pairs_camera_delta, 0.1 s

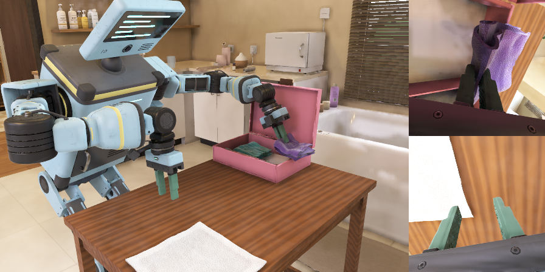R -101 158 963, 9 97 24, -68 -11 72, 46. L 318 18 1372, 38 92 -8, 58 -30 -76, 8. Base. Camera 1287, -3 -95 -31

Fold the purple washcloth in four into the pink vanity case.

R: position x=+0 y=+0 z=+0 | L: position x=-4 y=+2 z=+4 rotation rx=-0.1 ry=+0.0 rz=-0.1 grip=-3 | base forward=+0 left=+0 turn_left=+0.0
